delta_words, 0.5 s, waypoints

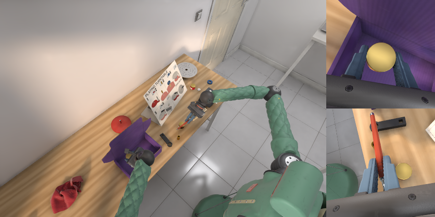R 211 1114 662, -53 72 -46, -65 0 76, 11. L -164 1124 409, -54 78 33, 52 0 86, 42. Base. Camera 1249, 3 82 56, 100 -4 0

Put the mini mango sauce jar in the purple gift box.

R right 0 tipaway 0 close 11 L left 20 down 43 away 13 close 10 B500500500
